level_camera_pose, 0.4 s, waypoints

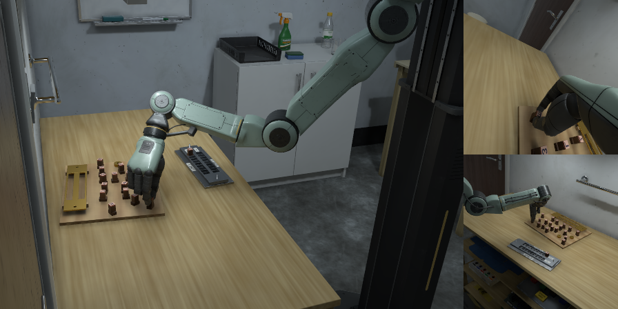R -198 730 1222, -2 100 -6, -30 -6 -95, 1, tips 19 41 148, 21 71 150, 8 53 86, -13 48 76. Base. Camera 774, 2 43 90, 100 -4 0
R451682555498600494470494405001t500500500i500500500m500500500r500500500 B500500500

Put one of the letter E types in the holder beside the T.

R453673563495600493461492408001t501509498i501492498m500500494r500501495
